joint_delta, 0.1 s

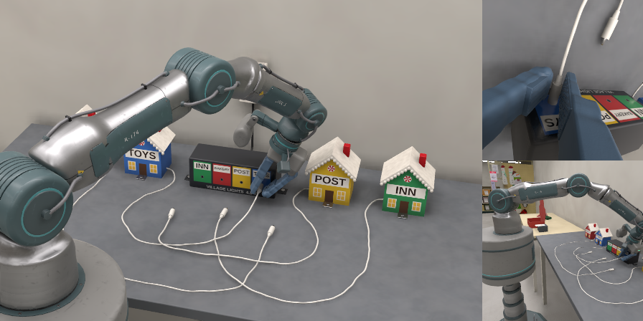R joints 23 73 51 23 70 -40, 697 -177 42, -5 42 -91, -10 90 42, 14. Torso joints 296. Base. Camera -859 -704 1080, 81 30 -51, 35 -94 1

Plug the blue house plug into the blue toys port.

R502492502498506501508 B500500500
